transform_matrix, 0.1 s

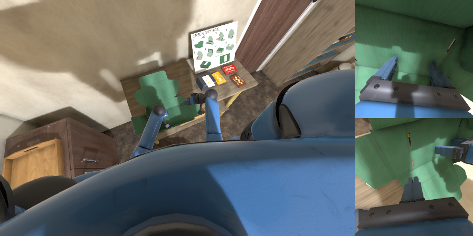R 483 -195 891, 38 50 -78, -17 87 47, 3. L 459 8 818, 26 3 -97, -11 99 0, 83. Base. Head -16 67. Camera 84 -16 1635, 38 -11 -92, -28 -96 0
right matrix: -0.908 -0.173 0.382 0.483 0.043 0.867 0.496 -0.195 -0.417 0.467 -0.780 0.891; gripper: 0.003
left matrix: -0.959 -0.112 0.260 0.459 -0.108 0.994 0.029 0.008 -0.261 0.000 -0.965 0.818; gripper: 0.083
base: 0.000 0.000 0.000
head: -0.279 1.170

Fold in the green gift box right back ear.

right matrix: -0.933 -0.048 0.357 0.504 0.187 0.783 0.593 -0.218 -0.308 0.620 -0.722 0.881; gripper: 0.000
left matrix: -0.960 -0.111 0.257 0.460 -0.107 0.994 0.030 0.009 -0.259 0.001 -0.966 0.810; gripper: 0.084
